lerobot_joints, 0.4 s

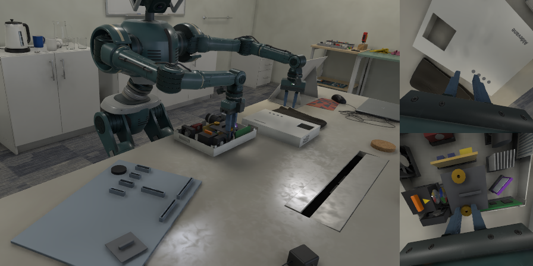R joints 81 -2 -92 78 -99 86 -100, 427 93 81, 1 0 -100, -1 100 0, 23. L joints 86 66 -90 73 89 -86 -60, 495 485 117, 0 0 -100, -92 -38 0, 30. Torso joints 334. Base. Camera 1099 -959 578, -57 72 -40, 76 64 7
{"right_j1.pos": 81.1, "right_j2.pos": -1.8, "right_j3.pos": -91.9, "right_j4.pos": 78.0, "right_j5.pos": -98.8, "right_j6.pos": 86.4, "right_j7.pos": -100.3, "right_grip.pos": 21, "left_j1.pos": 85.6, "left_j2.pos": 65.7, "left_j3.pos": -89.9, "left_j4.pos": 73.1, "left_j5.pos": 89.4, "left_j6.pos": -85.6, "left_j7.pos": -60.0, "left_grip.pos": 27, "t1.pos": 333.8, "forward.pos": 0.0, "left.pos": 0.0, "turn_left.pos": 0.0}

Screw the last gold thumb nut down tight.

{"right_j1.pos": 79.4, "right_j2.pos": -1.5, "right_j3.pos": -89.9, "right_j4.pos": 78.5, "right_j5.pos": -101.1, "right_j6.pos": 87.8, "right_j7.pos": -47.6, "right_grip.pos": 14, "left_j1.pos": 85.6, "left_j2.pos": 65.8, "left_j3.pos": -89.9, "left_j4.pos": 73.1, "left_j5.pos": 89.4, "left_j6.pos": -85.5, "left_j7.pos": -60.0, "left_grip.pos": 27, "t1.pos": 334.0, "forward.pos": 0.0, "left.pos": 0.0, "turn_left.pos": 0.0}
